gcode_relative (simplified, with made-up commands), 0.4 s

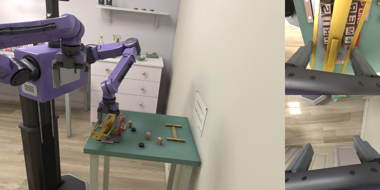R 393 -248 372, 0 0 -100, 87 48 0, 94. L 376 36 71, 0 0 -100, 98 18 0, 87. Base. Camera 934 -827 666, -37 85 -38, 90 43 10

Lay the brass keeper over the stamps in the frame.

T1 G91 G1 X-0.4 Y0.1 Z-0.1
T2 G91 G1 X0.0 Y0.3 Z-0.3 A0.0 B0.0 C0.0 S76.0
M100 (base) 0.0 0.0 10.4
